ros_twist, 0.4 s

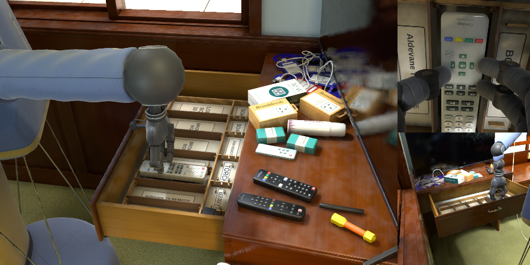R 523 -138 760, 0 0 -100, 31 95 0, 31, tips 0 -27 176, 15 27 177, -15 27 177. Base. Camera 589 -1397 1823, 4 79 -61, 99 -9 -7

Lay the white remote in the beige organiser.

twist: {linear: {x: -0.001, y: 0.001, z: -0.023}, angular: {x: 0.00, y: -0.01, z: 0.00}}
gripper: {position: 0.016}
thumb: {thumb_x: 0.000, thumb_y: 0.000, thumb_z: 0.000}
index: {index_x: 0.000, index_y: 0.000, index_z: 0.000}
middle: {middle_x: 0.000, middle_y: 0.000, middle_z: 0.000}
cmd_vel: {linear: {x: 0.000, y: 0.000}, angular: {z: 0.000}}
